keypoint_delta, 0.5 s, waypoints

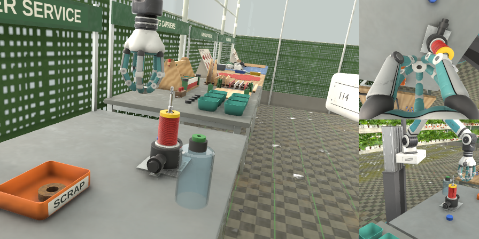R -90 133 784, 0 100 0, 53 1 -85, 27, tips 0 -21 146, 20 -6 147, 12 18 146, -12 17 146, -20 -7 146. Base. Camera 353, 2 27 96, 100 -9 0

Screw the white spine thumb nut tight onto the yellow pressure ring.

R574444492503500481499499516t500520488i471509480m485473480r516477482l525511483 B500500500
